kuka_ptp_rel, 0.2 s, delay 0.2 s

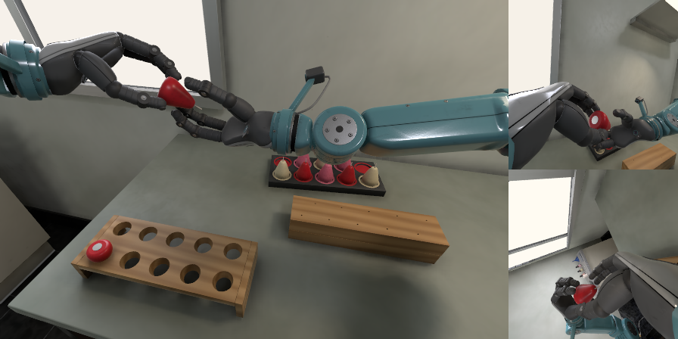R joints 117 50 -108 120 143 12 109, 551 -25 302, 22 82 52, 58 32 -75, 52, tips 15 11 125, 21 79 126, 4 78 126. L joints 81 26 -36 92 96 -57 28, 558 5 321, -23 -82 -53, -79 47 -40, 33, tips 15 -21 124, 24 -69 125, 6 -69 125. Torso joints 215. Base. Head -16 38. Camera 191 -24 441, 76 -22 -61, -28 -96 0

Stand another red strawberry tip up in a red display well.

R: PTP_REL {A1 0.59, A2 -0.79, A3 -0.23, A4 -0.41, A5 0.66, A6 0.24, A7 0.00}
R: GRIP(37.9)
R: SET_thumb({thumb_x 0.1, thumb_y 2.5, thumb_z 0.0})
R: SET_index({index_x 0.0, index_y -3.6, index_z 0.0})
R: SET_middle({middle_x 0.0, middle_y -3.8, middle_z 0.0})
L: GRIP(18.3)
